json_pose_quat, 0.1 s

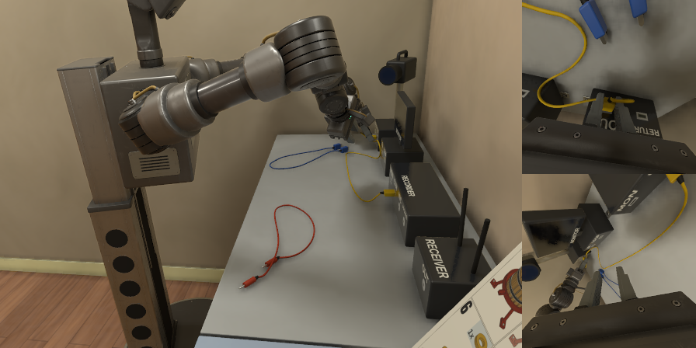R 578 -62 1026, 46 54 -70, -45 -54 -71, 27. L 749 247 896, 48 -13 -87, 27 96 0, 20. Base. Camera 238 -1078 1391, 7 91 -41, 99 -10 -7
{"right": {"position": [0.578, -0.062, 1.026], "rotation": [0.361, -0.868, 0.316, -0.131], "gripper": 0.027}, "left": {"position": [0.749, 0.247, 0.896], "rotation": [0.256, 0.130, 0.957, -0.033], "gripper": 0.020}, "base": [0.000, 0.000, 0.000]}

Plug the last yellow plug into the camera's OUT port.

{"right": {"position": [0.579, -0.062, 1.025], "rotation": [0.361, -0.867, 0.317, -0.132]}, "left": {"position": [0.754, 0.246, 0.896], "rotation": [0.258, 0.130, 0.957, -0.032], "gripper": 0.000}, "base": [0.000, 0.000, -0.001]}
